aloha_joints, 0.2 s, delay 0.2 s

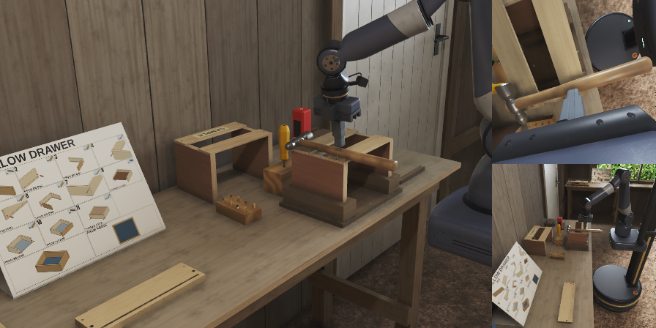R joints -27 24 93 -9 68 120, 420 145 213, -1 -16 -99, -100 0 1, 0. Torso joints 512. Base. Camera -401 1343 714, 65 -67 -36, -73 -68 -3
[-0.464, 0.412, 1.631, -0.156, 1.182, 2.102, 0.00, 0.512, 0.000, 0.000, 0.000]

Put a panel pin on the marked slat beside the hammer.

[-0.371, 0.360, 1.688, -0.005, 1.088, 1.954, 0.00, 0.512, 0.000, 0.000, 0.000]
